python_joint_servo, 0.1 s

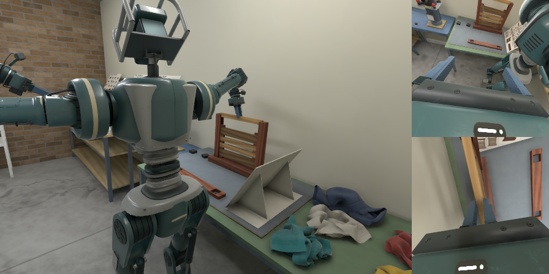R joints -10 113 -22 54 -67 94 -42, 227 -730 384, -34 -1 -94, -2 100 -1, 15. L joints 97 83 -74 106 150 -83 -61, 362 258 531, -3 -86 -51, -100 4 -1, 110. Torso joints 479. Base. Camera -670 386 620, 71 -65 -26, -67 -74 3
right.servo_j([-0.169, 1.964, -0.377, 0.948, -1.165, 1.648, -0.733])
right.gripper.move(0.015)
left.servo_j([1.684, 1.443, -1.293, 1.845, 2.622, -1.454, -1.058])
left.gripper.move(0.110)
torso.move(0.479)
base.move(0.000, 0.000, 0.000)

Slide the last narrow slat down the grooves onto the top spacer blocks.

right.servo_j([-0.192, 1.924, -0.380, 0.966, -1.178, 1.597, -0.711])
right.gripper.move(0.000)
